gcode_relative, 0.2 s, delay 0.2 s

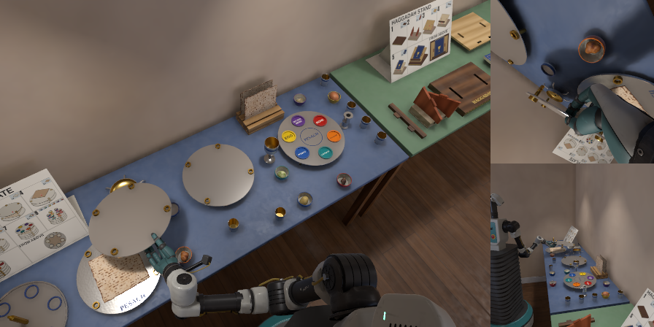R 527 -433 154, 54 -82 19, 9 -17 -98, 0, tips 15 38 124, 21 52 124, 9 54 125, -13 52 121, -27 58 109. Base. Camera 293 -5 1268, -7 -52 -85, -99 10 2

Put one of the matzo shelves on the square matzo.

G91 G1 X-0.3 Y-0.8 Z-0.2
M100 (middle) -0.9 1.5 1.0
M100 (base) -2.2 2.9 1.2
